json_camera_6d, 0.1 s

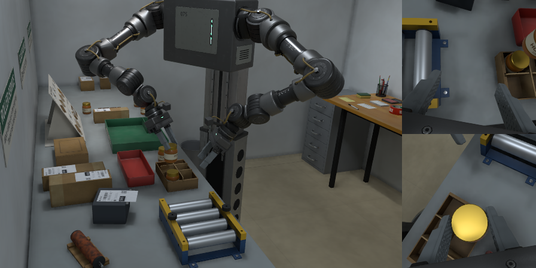R -116 40 1540, 47 88 4, -46 29 -84, 46. L 6 94 1442, -62 75 22, -9 -35 93, 74. Base. Camera 1570, 4 -94 -35
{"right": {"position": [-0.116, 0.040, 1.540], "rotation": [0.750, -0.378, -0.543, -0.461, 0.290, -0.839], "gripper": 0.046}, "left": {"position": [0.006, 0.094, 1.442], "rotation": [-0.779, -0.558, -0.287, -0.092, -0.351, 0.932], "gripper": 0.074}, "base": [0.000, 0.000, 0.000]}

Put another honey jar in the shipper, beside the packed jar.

{"right": {"position": [-0.120, 0.032, 1.562], "rotation": [0.764, -0.387, -0.516, -0.426, 0.297, -0.855], "gripper": 0.037}, "left": {"position": [0.007, 0.094, 1.442], "rotation": [-0.779, -0.558, -0.287, -0.093, -0.351, 0.932], "gripper": 0.074}, "base": [0.000, 0.000, 0.000]}
